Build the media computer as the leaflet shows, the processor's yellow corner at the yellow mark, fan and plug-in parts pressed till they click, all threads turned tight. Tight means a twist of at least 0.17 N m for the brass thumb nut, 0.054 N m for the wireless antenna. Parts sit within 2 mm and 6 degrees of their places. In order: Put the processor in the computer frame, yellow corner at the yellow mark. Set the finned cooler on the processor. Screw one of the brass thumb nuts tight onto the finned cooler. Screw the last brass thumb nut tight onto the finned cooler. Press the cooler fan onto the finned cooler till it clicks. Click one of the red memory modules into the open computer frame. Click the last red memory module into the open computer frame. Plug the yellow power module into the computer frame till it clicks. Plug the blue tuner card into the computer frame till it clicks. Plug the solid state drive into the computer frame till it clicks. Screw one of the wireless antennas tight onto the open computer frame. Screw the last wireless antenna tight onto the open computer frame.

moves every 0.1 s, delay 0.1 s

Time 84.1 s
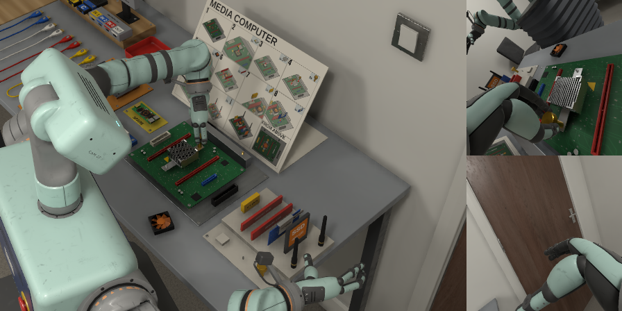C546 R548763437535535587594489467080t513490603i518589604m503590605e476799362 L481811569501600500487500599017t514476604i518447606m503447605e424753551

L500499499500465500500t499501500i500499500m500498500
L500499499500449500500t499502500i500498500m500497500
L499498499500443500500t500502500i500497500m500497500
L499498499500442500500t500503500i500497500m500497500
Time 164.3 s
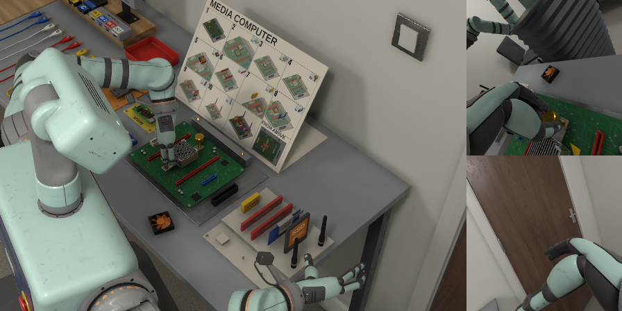C546 R549763437535535587594489467080t513490603i518589604m503590605e477799362 L462811550500600500482500598014t518475604i518447606m504450604e395746552

L500498499500519500500i498519492
L501498499500507501500t493476490
Lt492477490m501507497
hold
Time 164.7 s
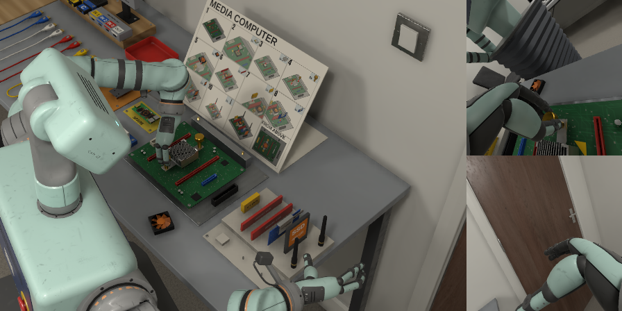C546 R548762437535534587594489467080t513490603i518589604m503590605e476799362 L461811550500600500511500599013t520474604i518448606m503450604e401747553

L500498499500500500500
Lt490477490
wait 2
Lt491480492i498516494m501506497
Lt495492498i499507498m501503499
L502498498501499500500t500501500i501500500m500499500
Lt500501500i501499500
